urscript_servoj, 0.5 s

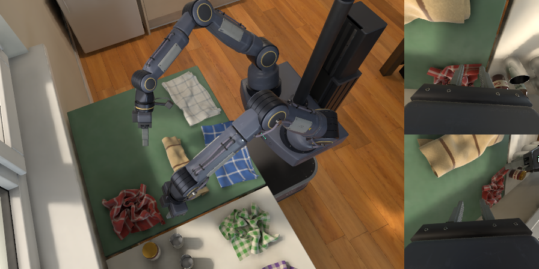R joints 5 46 27 70 -16 47 33, 650 -58 919, 33 49 -81, 20 80 57, 38. L joints -25 54 -43 67 22 45 -17, 677 199 852, 38 -3 -93, 8 100 0, 36. Torso joints 405. Base. Camera 651 490 1867, -19 -44 -88, -90 44 -3
servoj([0.0955, 0.7964, 0.4626, 1.2175, -0.2843, 0.8166, 0.5798]) # right
rq_move(166) # right
servoj([-0.4390, 0.9398, -0.7498, 1.1774, 0.3776, 0.7908, -0.3050]) # left
rq_move(172) # left
set_torso([0.405])
set_base([0.000, 0.000, 0.0000])

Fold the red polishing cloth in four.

servoj([-0.0605, 1.0344, 0.4214, 0.9462, -0.3446, 0.7799, 0.7281]) # right
servoj([-0.4205, 0.9911, -0.7503, 1.1461, 0.3924, 0.7726, -0.2713]) # left
